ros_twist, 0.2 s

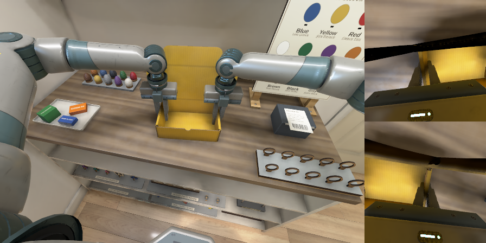R 603 -19 24, 0 0 -100, 15 -99 0, 9. L 574 205 26, 1 -1 -100, 16 -99 1, 18. Base. Head 13 48. Camera 132 19 527, 65 15 -75, 22 -97 0

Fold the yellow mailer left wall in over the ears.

right_twist: {linear: {x: -0.002, y: 0.010, z: -0.001}, angular: {x: 0.01, y: 0.01, z: -0.02}}
right_gripper: {position: 0.008}
left_twist: {linear: {x: -0.003, y: 0.001, z: 0.001}, angular: {x: 0.00, y: 0.00, z: 0.00}}
left_gripper: {position: 0.014}
cmd_vel: {linear: {x: 0.000, y: 0.000}, angular: {z: 0.00}}
head: {pan: 0.00, tilt: 0.00}
